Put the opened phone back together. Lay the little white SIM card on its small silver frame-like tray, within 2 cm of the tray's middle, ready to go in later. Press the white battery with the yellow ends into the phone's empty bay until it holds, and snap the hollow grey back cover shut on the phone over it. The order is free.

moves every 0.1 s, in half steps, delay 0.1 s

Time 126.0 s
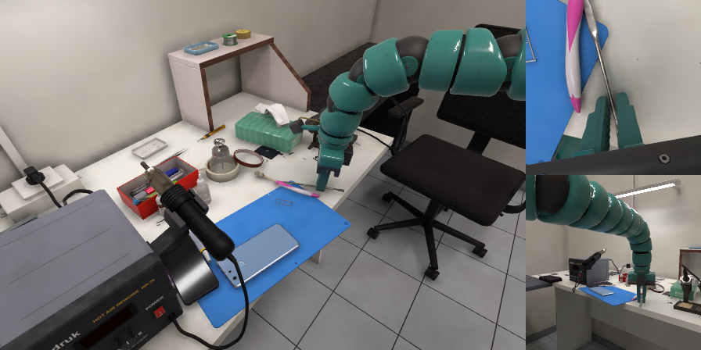C539 R533617378490599502520500598009e586535353

hold
R501500498500500500497
hold
hold
R499498498500500500507
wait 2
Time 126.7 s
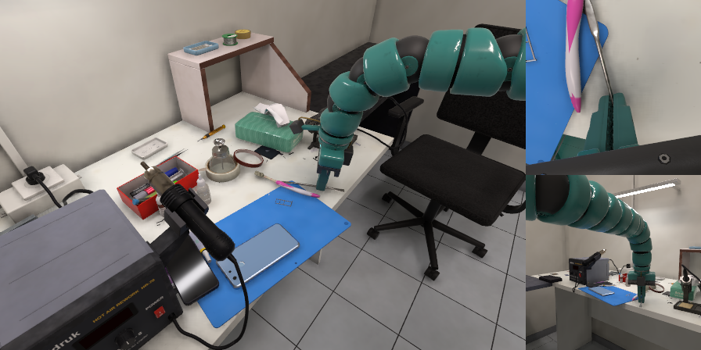C539 R533617378490599502520500598003e586535353

R501500498
hold
hold
R503498497
R507496498
R512492501
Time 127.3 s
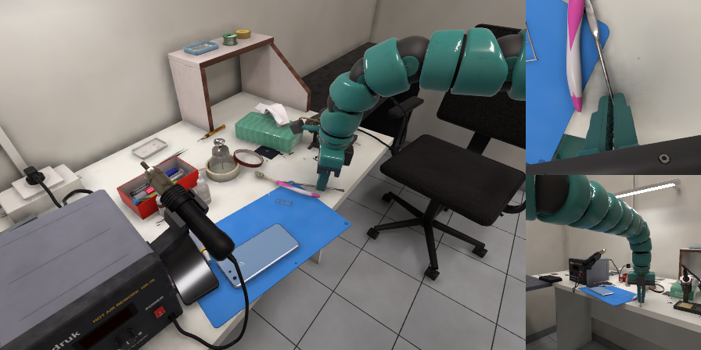C539 R533617378490599502520500598003e586535353

R517490505500502500500
R518488516500506500500
R517488530500510500500
R512490545500514500500
R508494552500516500500
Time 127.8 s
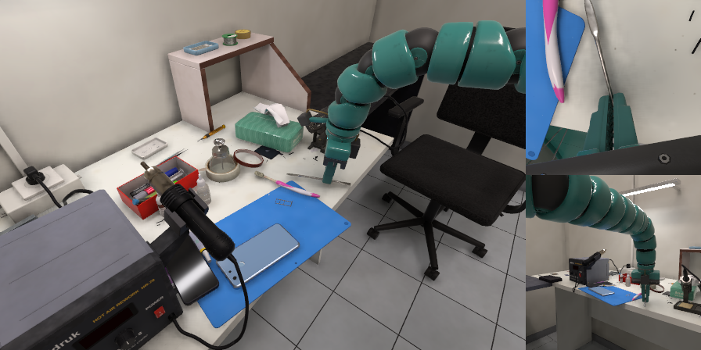C539 R537614383490599503525500597003e590534355

R505496555500518500500
R502496552502516501500
R502498538502512501500
R502498523502508501500
hold
